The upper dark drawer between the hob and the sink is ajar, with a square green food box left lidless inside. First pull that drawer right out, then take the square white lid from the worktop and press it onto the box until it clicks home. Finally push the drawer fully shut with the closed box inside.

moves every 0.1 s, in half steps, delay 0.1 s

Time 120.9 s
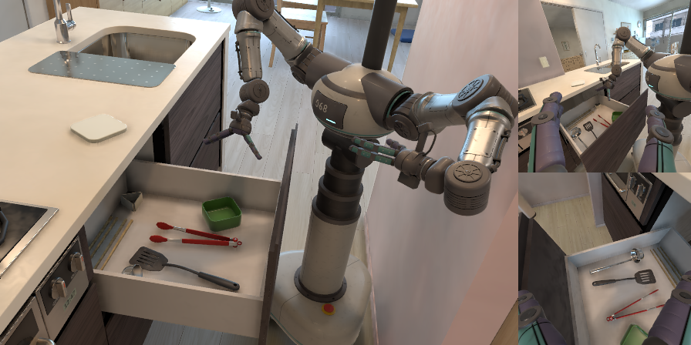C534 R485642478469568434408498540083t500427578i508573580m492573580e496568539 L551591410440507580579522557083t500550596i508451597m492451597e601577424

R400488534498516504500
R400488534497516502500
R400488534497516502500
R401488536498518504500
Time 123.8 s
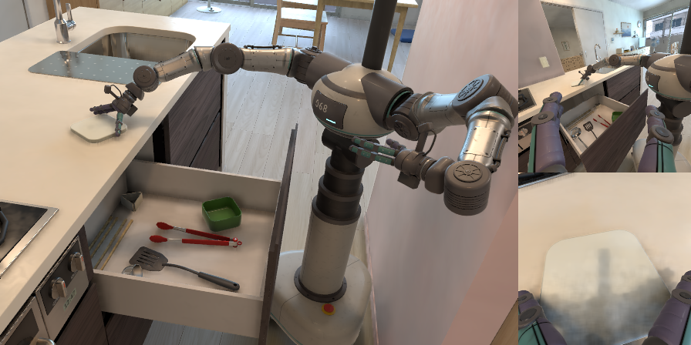C534 R401643504438561451436496577083t500427578i508573580m492573580e480604540 L551591410440507580579522557083t500550596i508451597m492451597e601577424

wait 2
Rt500502502i500499502
Rt500505505i500495505
Ri500492507
Rt500499499i500490508
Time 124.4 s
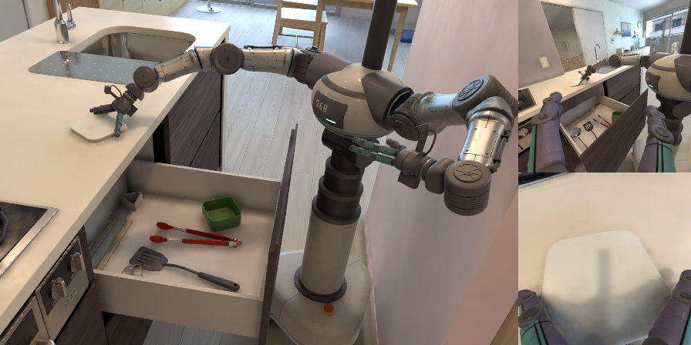C534 R401643504438561451436496576083t500429581i508570583m492573579e480604540 L551591410440507580579522557083t500550596i508451597m492451597e601577424

Ri500489508
Rt500500501i500501499m500498503
Rt500503503i500502498m500496504
hold
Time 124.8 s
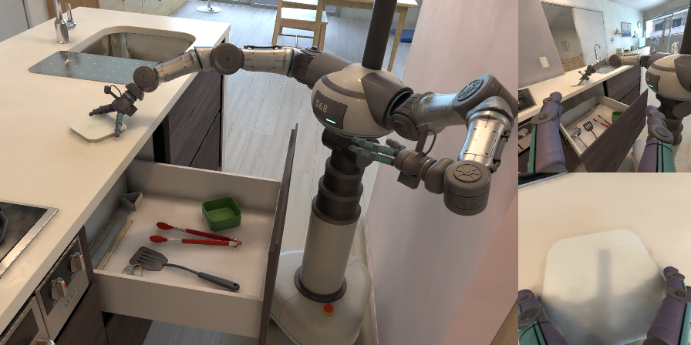C534 R401643505438561451436495577083t500428580i508563589m492573580e480604540 L551591410440507580579522557083t500550596i508451597m492451597e601577424

Rt500505504i500499501m500495505
Rt500504504i500498502m500496504
Rt500504503i500497502m500496504
Rt500504503m500495505
R502502503502500499500i500498501
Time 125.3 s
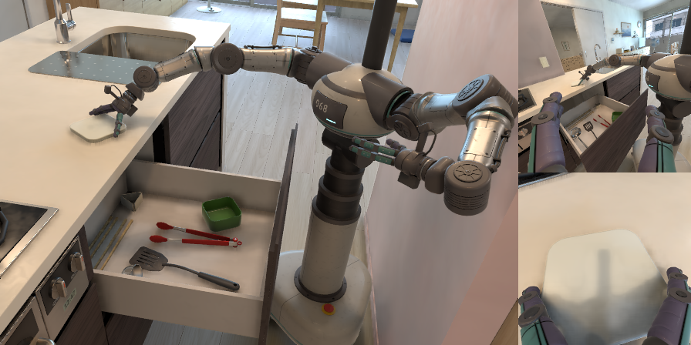C534 R401643505438561452436495577083t500432584i508563588m492571582e480604540 L551591410440507580579522557083t500550596i508451597m492451597e601577424

R506502505t500504503i500498501m500493505
R513500510502504496500t500504503i500498501m500493506
R521502517504506492500t500504503i500497501
R527502522505508491500t500505504i500497502m500495504
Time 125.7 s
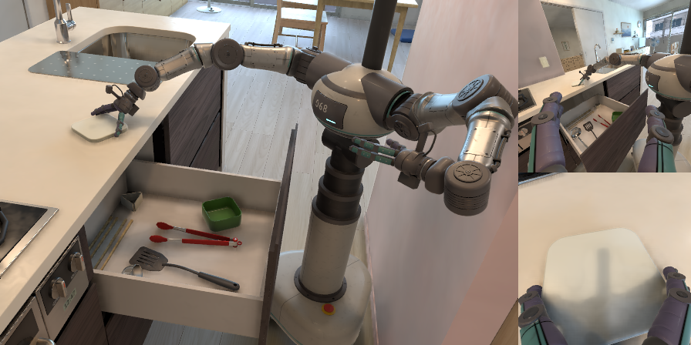C534 R402643506438563453437495577083t500434585i508561590m492569584e480600541 L551591410440507580579522557083t500550596i508451597m492451597e601577424

R530502522505508491500t500506504i500497502
R531500524505508491500t500505504m500494504
R531502524505510491500
R531502524505510491500i500496503m500496503
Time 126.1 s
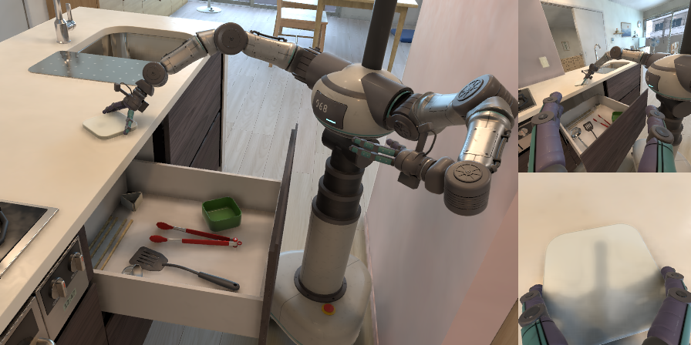C534 R408643510440568459440496580083t500436586i508559590m492568584e482590544 L551591410440507580579522557083t500550596i508451597m492451597e601577424

R531502524505508491500t500506504m500499500
R528502524503508490500
R525502519504508492500
R518502514502506493500t500506505i500495503m500501499
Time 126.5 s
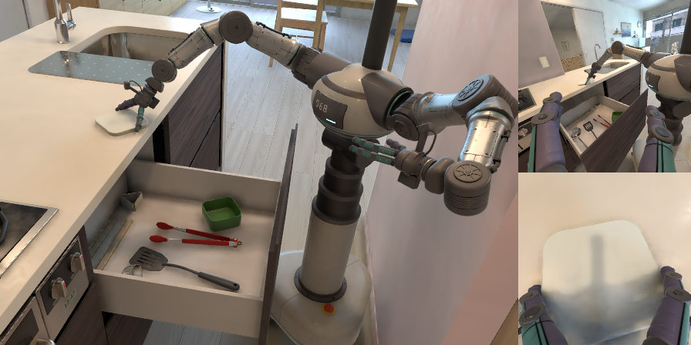C534 R415643515442574466446496584083t500435586i508559591m492566586e485582545 L551591410440507580579522557083t500550596i508451597m492451597e601577424

R512502509
R505502504500502497500
R501502502
Ri500493503
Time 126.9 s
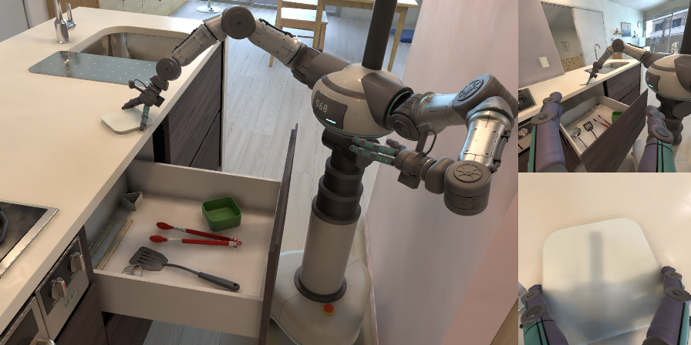C534 R418643517443576469448495585083t500435586i508560591m492567585e486580545 L551591410440507580579522557083t500550596i508451597m492451597e601577424

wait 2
R500500500t500503502i500497502
R500498500t500501500i500500501
Rt500499499i500501500
R500496500499500498500m500501499
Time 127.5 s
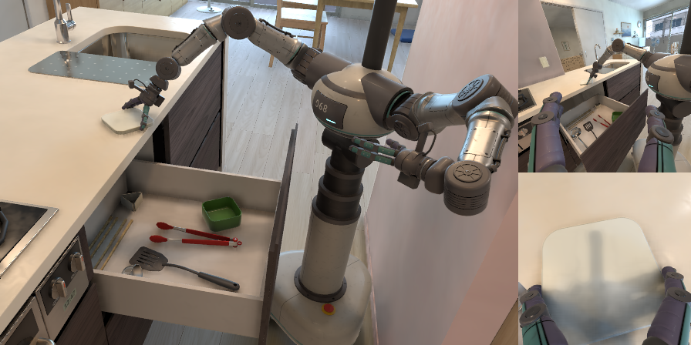C534 R418643517444577469448496585083t500434585i508560590m492567585e486580544 L551591410440507580579522557083t500550596i508451597m492451597e601577424

R500492500504496495500t500499499i500501499m500502498
R497488500505494491500t500499499i500502498m500503497
R493488498508490484500t500495496i500506495m500507493
R491490495514486479500t500493494i500511491m500508493
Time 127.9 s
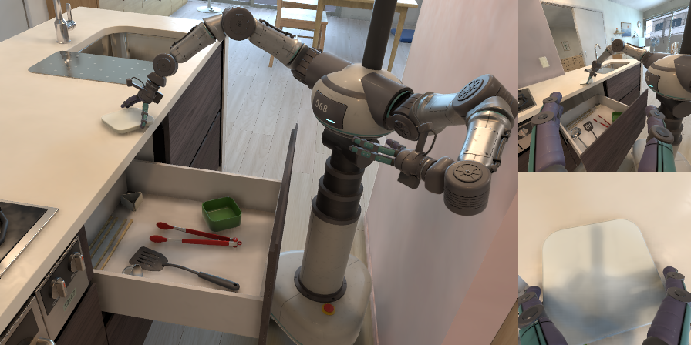C534 R418642517449581470445497583083t500433584i508561589m492567585e487580543 L551591410440507580579522557083t500550596i508451597m492451597e601577424

R488494491514486479500t500495495i500511491m500505495
R487498490513486480500
R490504493509490485500
R494508495505494491500
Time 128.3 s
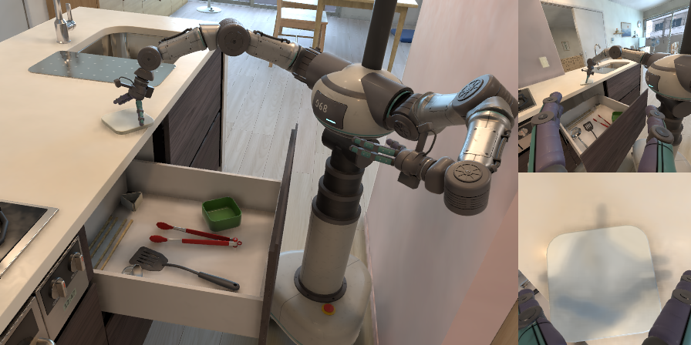C534 R415641516465590474436498577083t500429580i508573580m492573580e484588538 L551591410440507580579522557083t500550596i508451597m492451597e601577424

R498512497
R499516498
R500510500
hold
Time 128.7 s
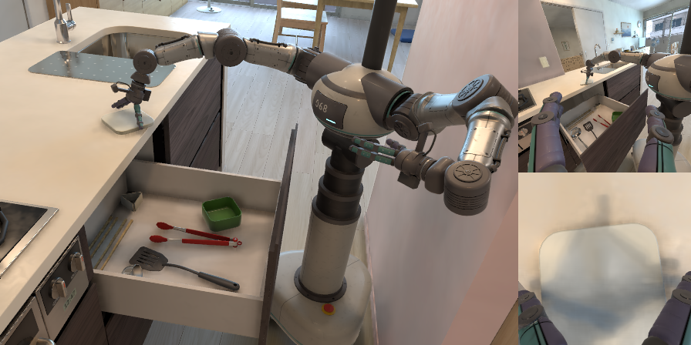C534 R415644515469591475435498576083t500427579i508573579m492573579e482595537 L551591410440507580579522557083t500550596i508451597m492451597e601577424

hold
R500500500
Rt500501501i500498502m500498502
Rt500504504i500495505m500495505
Rt500508507i500492507m500492507
Rt500509508i500490508m500490508
Rt500496496i500488508m500488508
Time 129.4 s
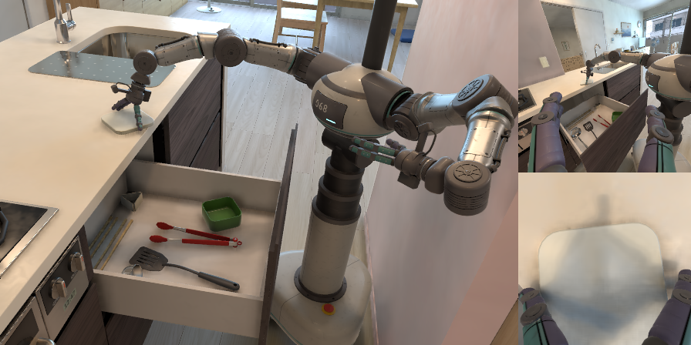C534 R415644515468591474435498576083t500431583i508569584m492569584e482595537 L551591410440507580579522557083t500550596i508451597m492451597e601577424

Ri500489507m500501499
Rt500494494i500502498m500501499
Rt500501501i500499500m500498502
Ri500499501m500496503
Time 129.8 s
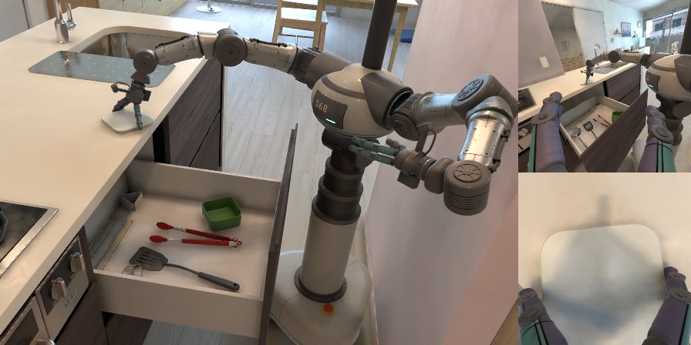C534 R414644515468591475435498576083t500429580i508561589m492566586e482595537 L551591410440507580579522557083t500550596i508451597m492451597e601577424

Rt500505505i500496503m500494504
Rt500503503i500497502
Rt500503502
Ri500497502m500496503
hold
Rt500503503i500495503m500494504
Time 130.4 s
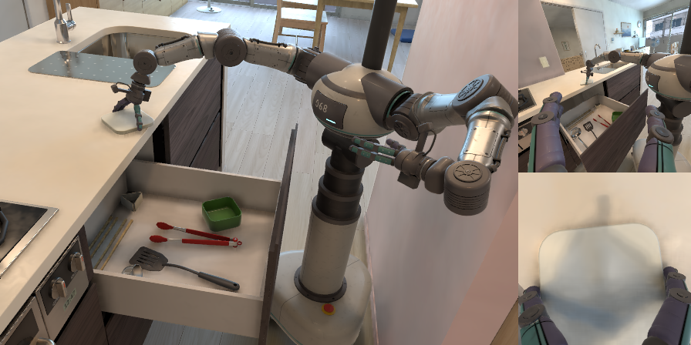C534 R415644515468591475435498576083t500433584i508561590m492564588e482595537 L551591410440507580579522557083t500550596i508451597m492451597e601577424

Rt500504503i500494503m500493504
hold
R500500500t500504503
R500492500m500494504
R500484500
R500478500m500495503
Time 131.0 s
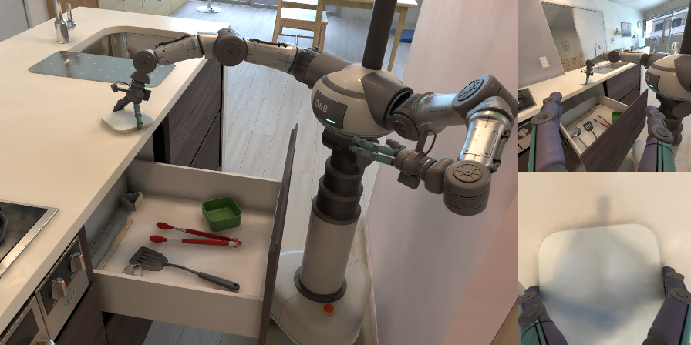C534 R415643515468591475435498576083t500433584i508559590m492561589e482595537 L551591410440507580579522557083t500550596i508451597m492451597e601577424

R501478502m500496503
hold
R500496500
hold
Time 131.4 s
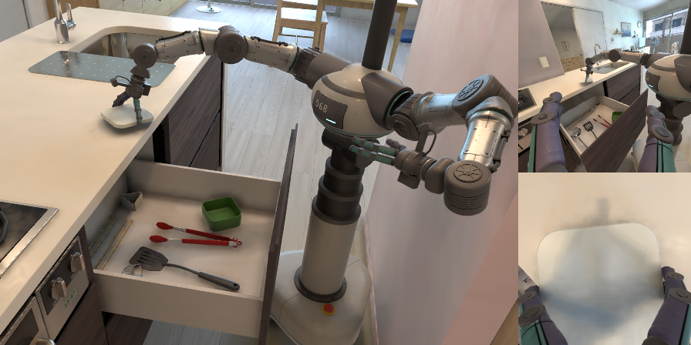C534 R415640515468591475435498576083t500433584i508559590m492562589e482593537 L551591410440507580579522557083t500550596i508451597m492451597e601577424

hold
R512494499
R528488496m500496502
R551484491500502500500
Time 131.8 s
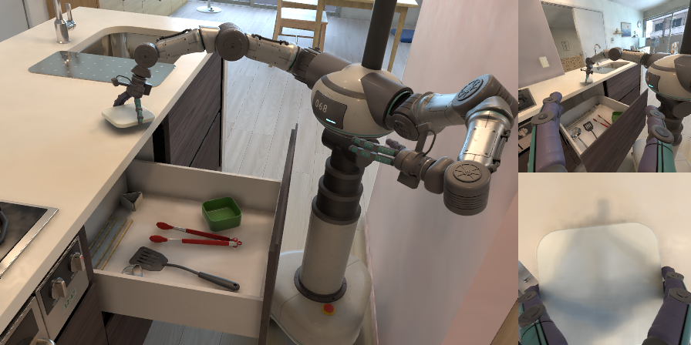C534 R416639515468591474435498576083t500433584i508559590m492562589e483591537 L551591410440507580579522557083t500550596i508451597m492451597e601577424

R573482490500504500500t500504504
R591486488500508500500
R606492487500510500500
R610496486500510497500
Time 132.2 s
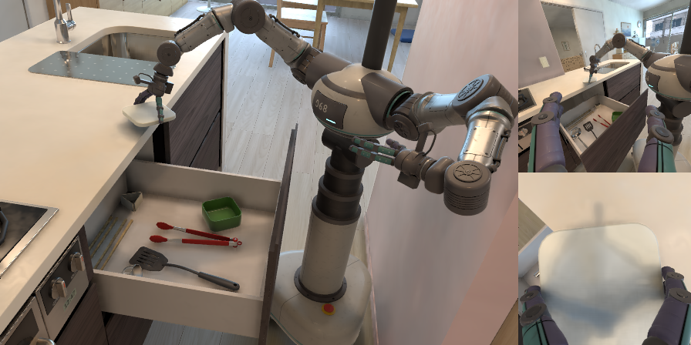C534 R430636512467591475437498578083t500433585i508559590m492561589e492572537 L551591410440507580579522557083t500550596i508451597m492451597e601577424

R609506484500510497500
R598532483502510499500
R583560484500510497500
R558584483500510497500
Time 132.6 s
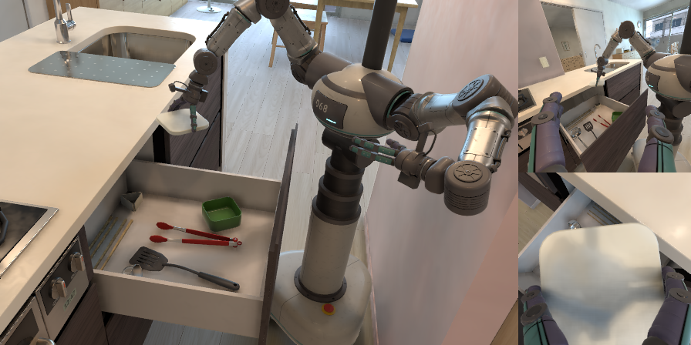C534 R455640508465591479444498583083t500433585i508559590m492562589e506561533 L552591410440507580579522557083t500550596i508451597m492451597e601577424

R535598483500508497500
R521604484502508499500
R516606485500508500500
R515608486500508500500
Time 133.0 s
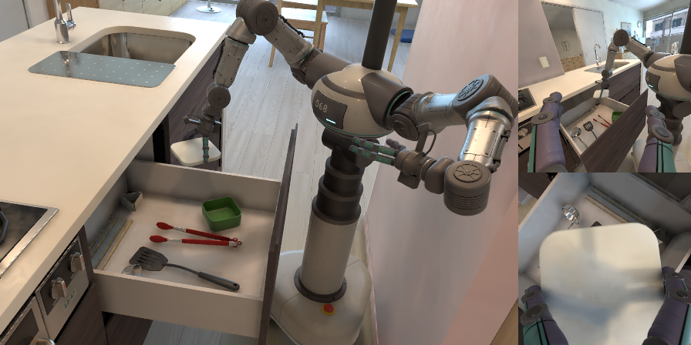C534 R462662504465592482450498587083t500433585i508559590m492562589e499570526 L551591410440507580579522557083t500550596i508451597m492451597e601577424

R514606489500508500500e464588467
R518606494500508497500
R520604503500508497500
R524598525500506500500t500503502i500495503
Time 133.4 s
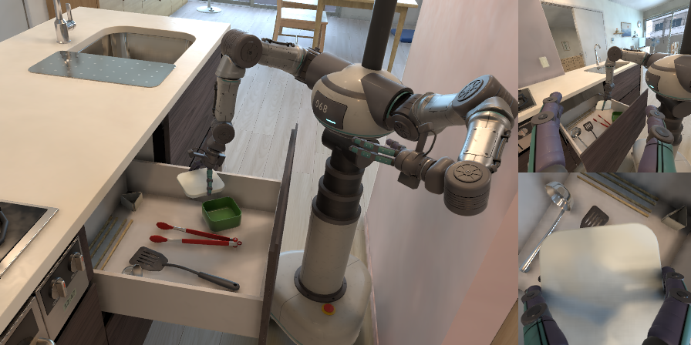C534 R466685502465592484456499590083t500433585i508559590m492562589e491589519 L551592410440507580579522557083t500550596i508451597m492451597e601577424

R531590544500504500500
R536576563
R537564575
R538556579e484560548
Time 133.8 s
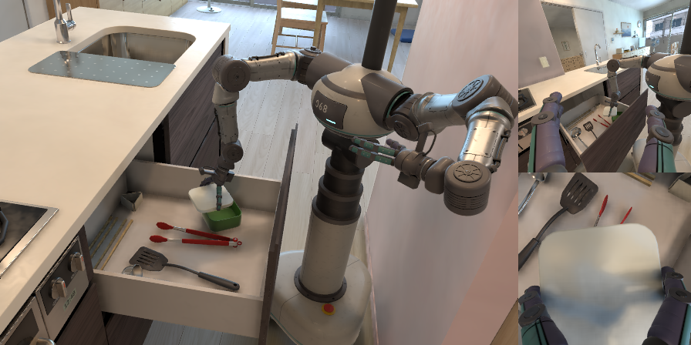C534 R473704513465592485458498591083t500433584i508559590m492561589e484608524 L551591410440507580579522557083t500550596i508451597m492451597e601577424

R534552574
R526546553
R514542532
R507536515
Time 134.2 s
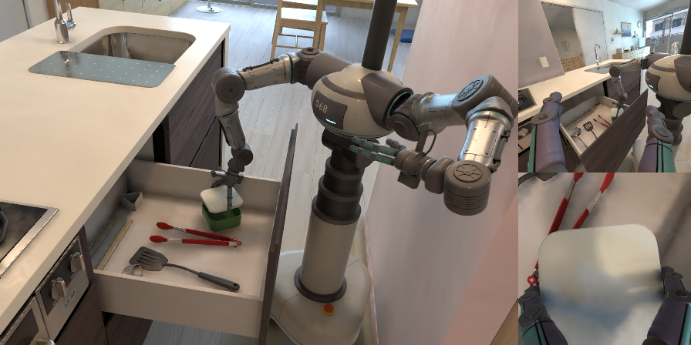C534 R480715527465592485458499591083t500433584i508559591m492561589e482620534 L551591410440507580579522557083t500550596i508451597m492451597e601577424

R504528505
R502514499
R499504498
hold
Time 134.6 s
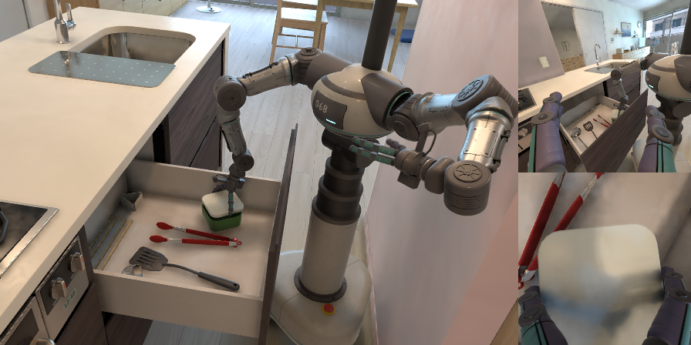C534 R480720528465592485458498591083t500433584i508559591m492561589e484627535 L551591410440507580579522557083t500550596i508451597m492451597e601577424

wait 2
R500504500500502503500
R500510500
R499514498501502502500
R499516498501502502500
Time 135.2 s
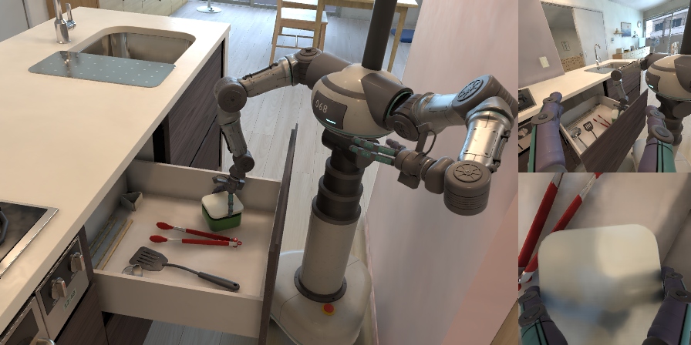C534 R480722528463592485459498591083t500433584i508559591m492561589e484628535 L551591410440507580579522557083t500550596i508451597m492451597e601577424

R498516501
R498516501
R500514500t500505504m500497502
R500516500
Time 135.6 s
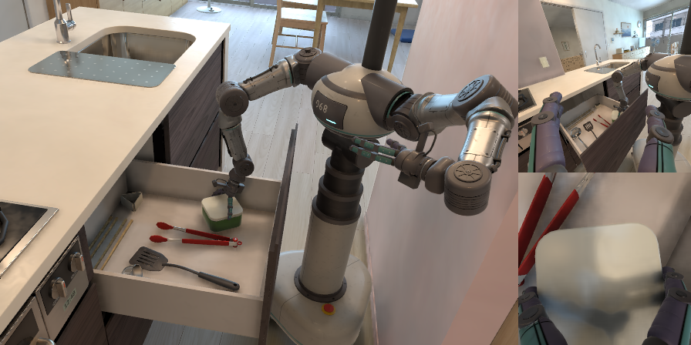C534 R480725528462592486460497591083t500432583i508559590m492562588e485631534 L552591410440507580579522557083t500550596i508451597m492451597e601577424

hold
Ri500495503m500493504
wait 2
R500514500
R500516500
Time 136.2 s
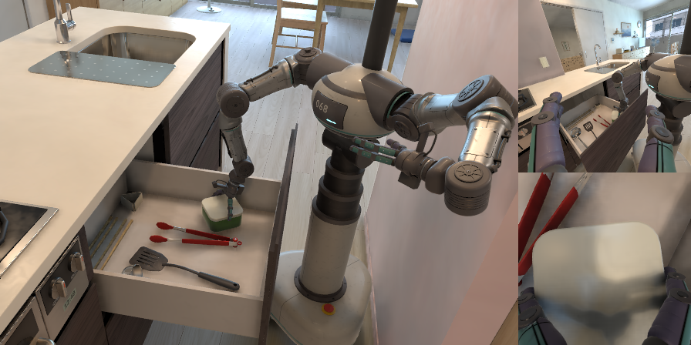C534 R480726528462592486460497591083t500431582i508560590m492562588e486632534 L552592410440507580579522557083t500550596i508451597m492451597e601577424

R500516500
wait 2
R500512500
R500508500
R500500500
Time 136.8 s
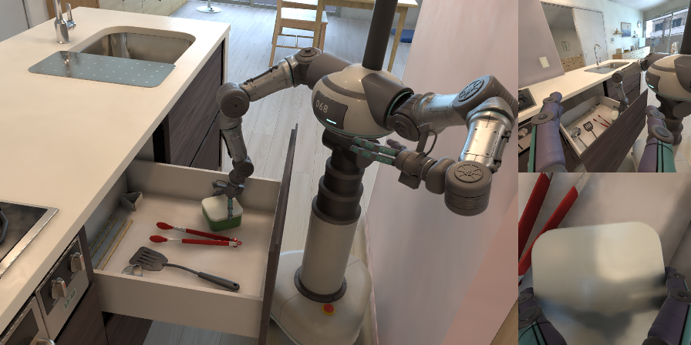C534 R480726528463592486460497591083t500431582i508560590m492562588e486632534 L552592410440507580579522557083t500550596i508451597m492451597e601577424

R500492500
R500492500
R498492501
hold
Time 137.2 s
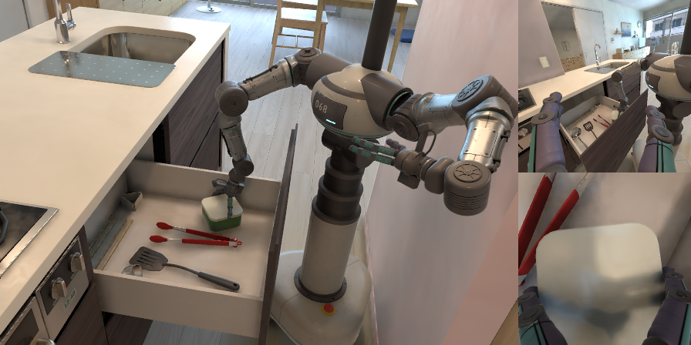C534 R480724528463592486459497591083t500432584i508559590m492561589e485631534 L551591410440507580579522557083t500550596i508451597m492451597e601577424

R500496500
hold
hold
hold
R500504500t500504503i500495503m500495504
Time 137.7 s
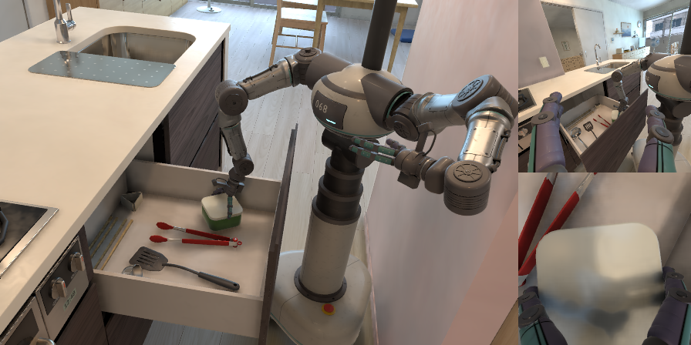C534 R480724528463592486460497591083t500432584i508559590m492561589e485630535 L551591410440507580579522557083t500550596i508451597m492451597e601577424

R500508500
R500506500
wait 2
Rt500502502i500498501m500497502
Rt500500501i500501500m500500501
Rt500499500m500501500
Rt500499499i500501499m500501499
Rt500500499
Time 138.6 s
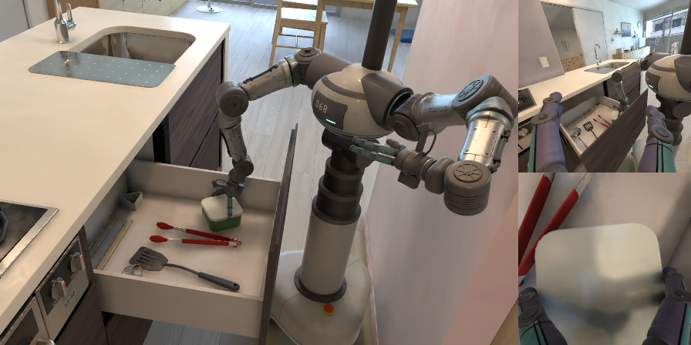C534 R480725528463592486459497591083t500430582i508561590m492564587e485631535 L551591410440507580579522557083t500550596i508451597m492451597e601577424

R500502500t500500499i500501499m500500499
Rt500496495i500505496m500505496
Rt500494494i500510493m500509493
Rm500509492
Ri500506495m500507494
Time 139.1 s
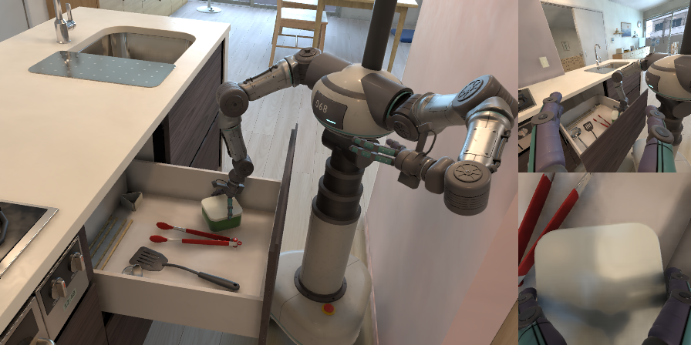C534 R480725528463592486459497591083t500430581i508565587m492567585e485631535 L551591410440507580579522557083t500550596i508451597m492451597e601577424

Rt500498498i500504496
R500492500t500500499m500501499
R502480499t500500501
R504460495500498500500t500499499
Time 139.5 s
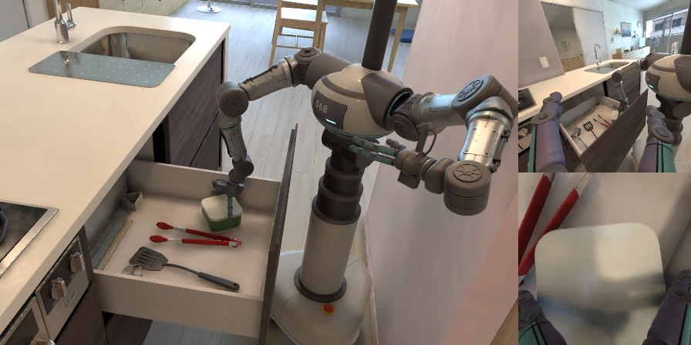C534 R480725528463592486459497591083t500428579i508571582m492573579e485631535 L551591410440507580579522557083t500550596i508451597m492451597e601577424

R510434487499494498500
R520418474496490495500
R529412462494484492500e491416485
R535412453491478489500e497416480
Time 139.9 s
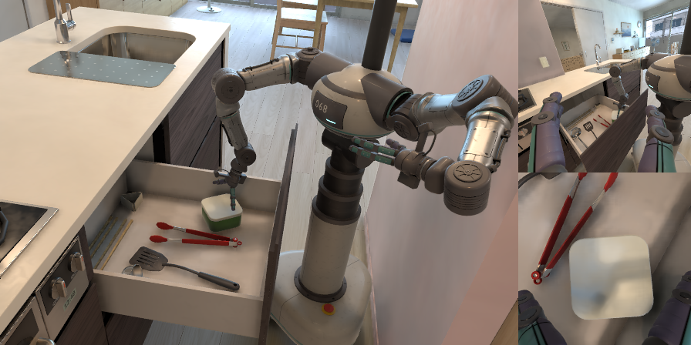C534 R482711524465592483456499590083t500427579i508573580m492573579e482619533 L551591410440507580579522557083t500550596i508451597m492451597e601577424

R539414450493476488500
R540416447493476488500
R540416447491476489500
R540416447491478489500
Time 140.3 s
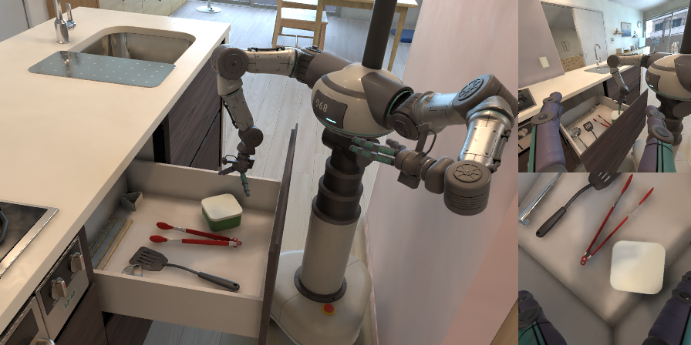C534 R491692513477593473441509580083t500427578i508573580m492573579e483600529 L551591410440507580579522557083t500550596i508451597m492451597e601576424

R540416447493478488500
R540416447493476488500
R540416447491476489500
R538416448491478489500
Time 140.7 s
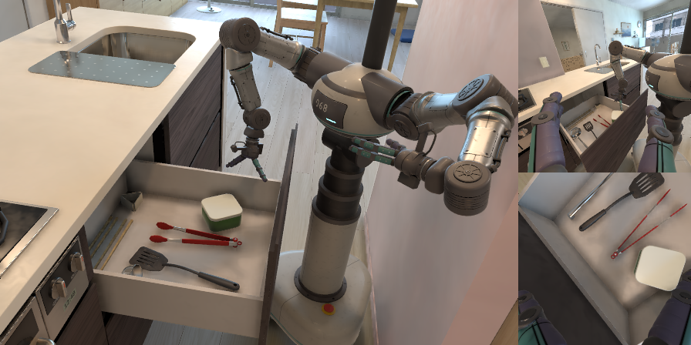C534 R499674501490593464429519568083t500427578i508573580m492573579e490581527 L551591410440507580579522557083t500550596i508451597m492451597e601576424

R538416448491478489500
R543416447493476488500
R545418447493476488500
R554428449490476487500
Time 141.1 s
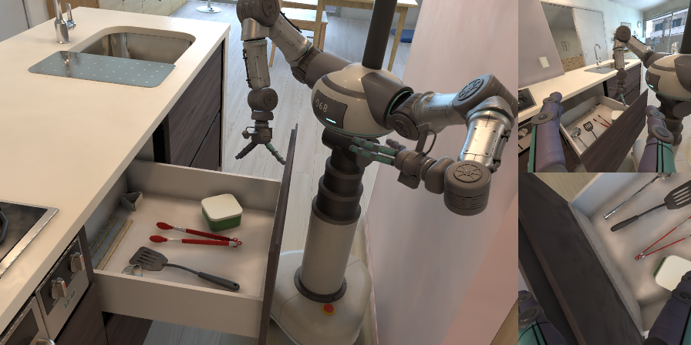C534 R509655489505591459420529553083t500427578i508573580m492573579e501565530 L551591410440507580579522557083t500550596i508451597m492451597e601576424

R568440450490474487500
R580454453492474486500
R591472461492474486500
R597488466490474487500
